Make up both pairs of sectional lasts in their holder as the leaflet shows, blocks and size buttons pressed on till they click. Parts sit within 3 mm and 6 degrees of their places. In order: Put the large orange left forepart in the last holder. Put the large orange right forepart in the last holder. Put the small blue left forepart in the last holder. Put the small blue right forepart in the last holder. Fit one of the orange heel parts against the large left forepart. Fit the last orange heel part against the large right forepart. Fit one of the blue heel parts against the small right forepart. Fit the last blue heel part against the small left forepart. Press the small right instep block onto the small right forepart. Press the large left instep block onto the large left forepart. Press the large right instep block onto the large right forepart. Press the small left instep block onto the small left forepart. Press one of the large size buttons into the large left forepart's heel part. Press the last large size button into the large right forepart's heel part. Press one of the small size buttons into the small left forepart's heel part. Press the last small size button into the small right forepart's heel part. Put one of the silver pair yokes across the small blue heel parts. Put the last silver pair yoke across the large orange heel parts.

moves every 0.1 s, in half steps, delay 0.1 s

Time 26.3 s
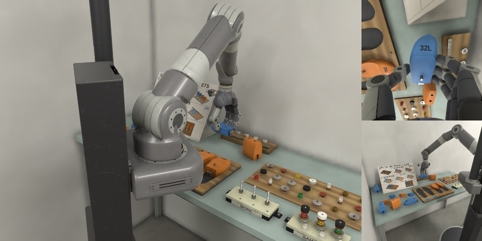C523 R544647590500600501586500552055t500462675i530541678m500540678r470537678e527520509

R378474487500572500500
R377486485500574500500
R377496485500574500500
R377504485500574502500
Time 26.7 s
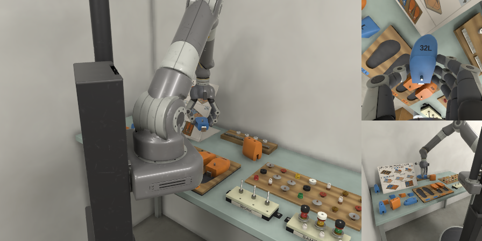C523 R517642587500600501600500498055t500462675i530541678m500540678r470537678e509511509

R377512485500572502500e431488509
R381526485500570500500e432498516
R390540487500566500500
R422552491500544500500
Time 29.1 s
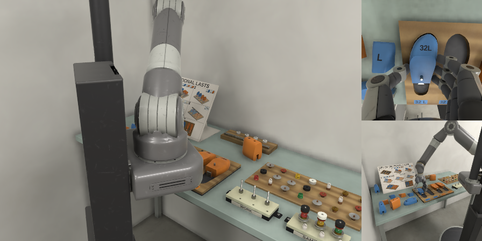C523 R482669583502600500573499431057t500460675i530542678m500541678r470538678e488521523

R500502500i500499500m500499500r500499500
Rt500501501
Rt500507499i500495499m500495499r500496499
Rt500508499
R500500500t500503500i500499500m500499500r500499500
R498494500t500499500i500501500m500501500r500501500
R496472499t500497500i500503500m500503500r500503500
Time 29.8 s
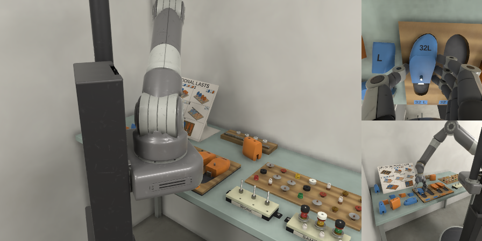C523 R482669583502600500573499432059t500459676i530543678m500542678r470539678e488521523

R492446500500496500500t500500499i500501500m500501500r500501500
R471432503500474500500t500498500i500502500m500501500r500501500
R448432504500450500500t500494500i500504500m500504500r500506500
R434452506500438500500i500503500e499482484
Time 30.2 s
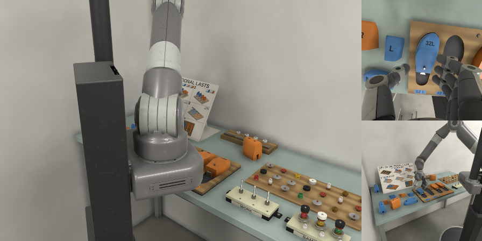C523 R475655583502600501585499447064t500456675i530545678m500544678r470541678e487514517

R430474505498432502500r500505500
R432488505498430502500t500497500
R429496507500432502500
R427500507500432502500
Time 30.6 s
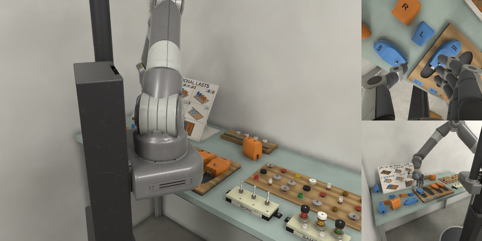C523 R459652584501600501600499498071t500452675i530547678m500546678r470546678e486514517

R429504507500430500500
R430512505498430500500
R432516505500436502500
R449524502500454502500
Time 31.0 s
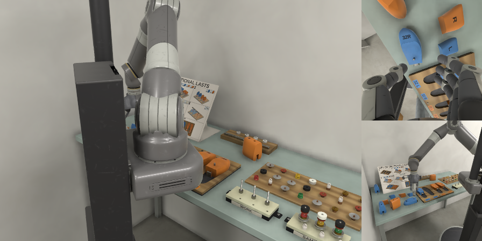C523 R444654586500600500587500549071t500452675i530547678m500546678r470546678e482520522

R467530502500472500500
R485526501500488500500
R496518499
hold
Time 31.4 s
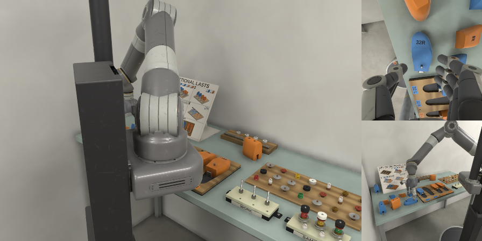C523 R439659586500600500580500560071t500452675i530547678m500546678r470546678e480524525

hold
R500500500
hold
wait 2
R502518500
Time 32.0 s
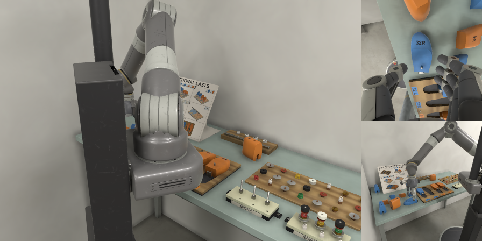C523 R439660586500600500580500560071t500452675i530547678m500546678r470546678e480524525

R502536502
R500542502
R498536502t500504500i500496500m500496500r500496500
R500528500t500512500i500488500m500488500r500488500
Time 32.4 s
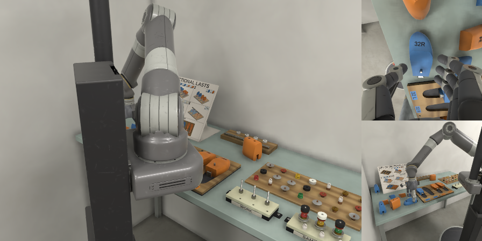C523 R439667587500600499580500560071t500452675i530547678m500546678r470546678e479530529

R502520498i500488500m500488500
Rt500504500i500498500m500498500r500498500
R500502498t500517496i500493498m500492498r500494498
Rt500535489i500484496m500483496r500485496
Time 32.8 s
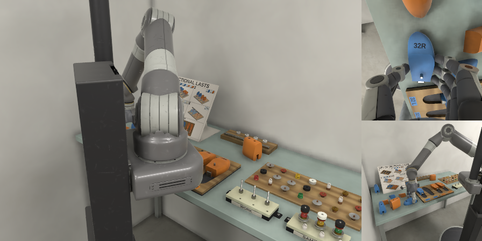C523 R439670587500600500580500560058t500458676i530539678m500539678r470538678e478531529

Rt500544482i500477494m500476493r500478494
Ri500477494
Rt500544481i500474493m500472493r500475494
R502496500
R504472501t500544482e514484492
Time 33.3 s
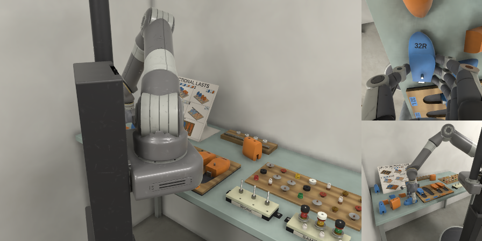C523 R439670587500600500580500560054t500461675i530538678m500539678r470537677e478531529

R509442498500504500500
R533418488500518500500
R555412478500536500500
R581428473500554502500
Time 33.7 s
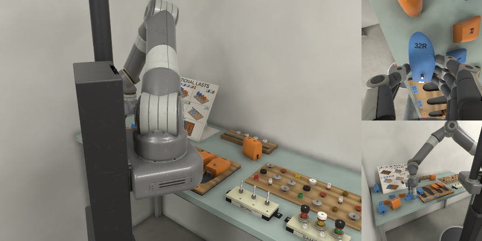C523 R446655584500600500588499547054t500461675i530538678m500539678r470537678e483519521

R598452466500566502500
R605474461498572500500
R605486461498574500500
R605496463498574500500
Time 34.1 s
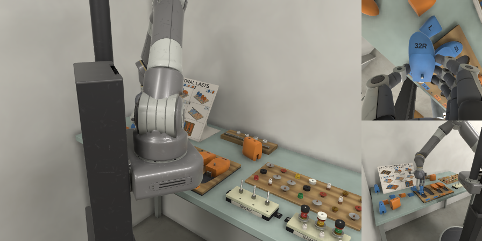C523 R468648576499600500600501495054t500461675i530538678m500539678r470537678e491508511

R605504463500572498500
R605512463500570498500
R599518464500568500500
R576526474498550500500e527506499
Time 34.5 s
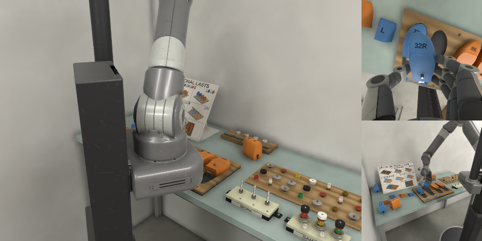C523 R491650568500600500582501443054t500461675i530538678m500539678r470537678e496504506

R548534483498526500500
R522530492500510498500
R505518497
R498506498
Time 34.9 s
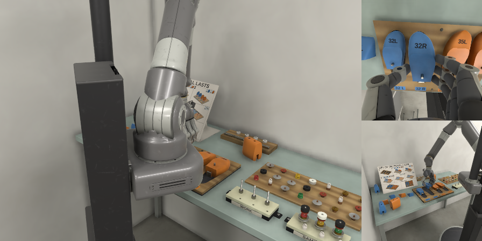C523 R498657566500600500574500433054t500461675i530538678m500539678r470537678e499507508

R500500500
R500498502500500500500
hold
hold
